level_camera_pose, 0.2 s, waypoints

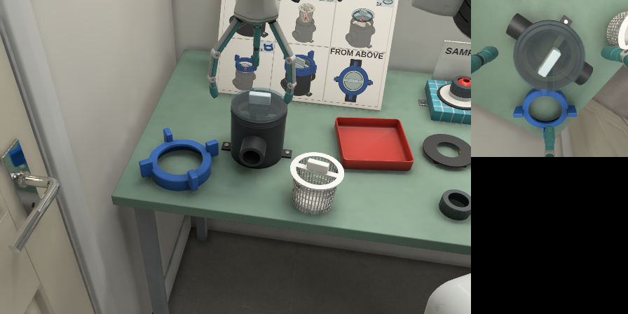R 42 534 811, -1 100 0, -10 0 -99, 146, tips 0 -79 200, 69 40 200, -69 40 199. Camera 1518, 1 67 74, 100 -1 0
R510633453499600500490500401146t500500500i500500500m500500500

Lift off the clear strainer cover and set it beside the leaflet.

R514634454500600500483500401145
